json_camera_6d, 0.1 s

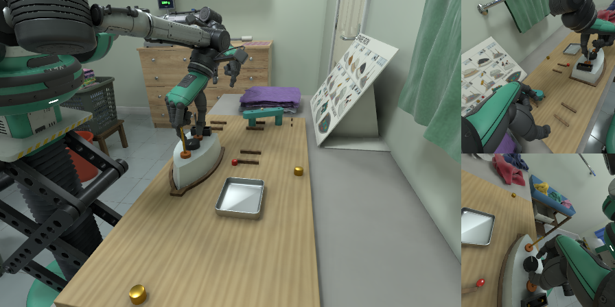R -93 -48 630, 4 88 47, -67 37 -64, 18, tips 15 24 124, 15 70 125, 7 43 74, -10 40 66, -22 39 59. L -23 -234 865, -13 95 30, -74 -29 60, 39, tips 15 -10 124, 15 -84 125, 6 -43 74, -10 -40 66, -21 -39 59. Base. Camera 364, -4 -88 -48
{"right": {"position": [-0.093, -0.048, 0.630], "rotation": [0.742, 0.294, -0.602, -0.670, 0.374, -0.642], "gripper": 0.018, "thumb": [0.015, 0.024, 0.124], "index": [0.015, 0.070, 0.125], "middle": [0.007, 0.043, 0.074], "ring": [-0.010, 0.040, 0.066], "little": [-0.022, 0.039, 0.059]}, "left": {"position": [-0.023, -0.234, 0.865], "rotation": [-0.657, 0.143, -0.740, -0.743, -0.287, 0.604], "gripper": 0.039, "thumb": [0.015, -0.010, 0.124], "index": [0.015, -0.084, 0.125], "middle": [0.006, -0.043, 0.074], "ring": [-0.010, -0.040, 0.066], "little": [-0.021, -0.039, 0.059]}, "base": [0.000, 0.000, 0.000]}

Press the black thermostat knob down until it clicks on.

{"right": {"position": [-0.089, -0.050, 0.636], "rotation": [0.742, 0.292, -0.604, -0.669, 0.384, -0.636], "gripper": 0.011, "thumb": [0.015, 0.027, 0.124], "index": [0.016, 0.067, 0.125], "middle": [0.006, 0.043, 0.074], "ring": [-0.010, 0.040, 0.066], "little": [-0.021, 0.039, 0.060]}, "left": {"position": [-0.023, -0.234, 0.865], "rotation": [-0.657, 0.143, -0.740, -0.743, -0.288, 0.604], "gripper": 0.039, "thumb": [0.015, -0.009, 0.124], "index": [0.015, -0.083, 0.125], "middle": [0.006, -0.043, 0.074], "ring": [-0.010, -0.040, 0.065], "little": [-0.021, -0.039, 0.059]}, "base": [0.000, 0.000, 0.000]}
